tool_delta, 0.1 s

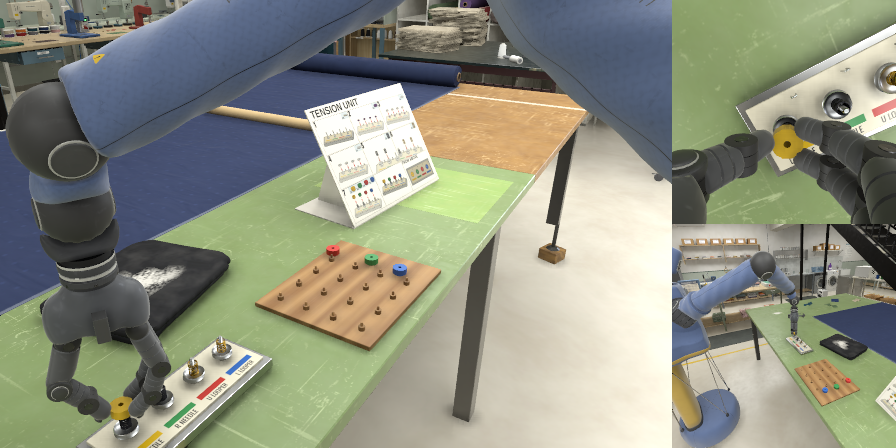R -271 489 518, 0 100 0, 88 0 47, 16, tips 0 -20 176, 15 18 178, -15 20 177. Base. Camera 1422, 0 43 90, 100 0 0

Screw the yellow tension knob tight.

R500501501499499550485t500507498i500496499m500496499 B500500500
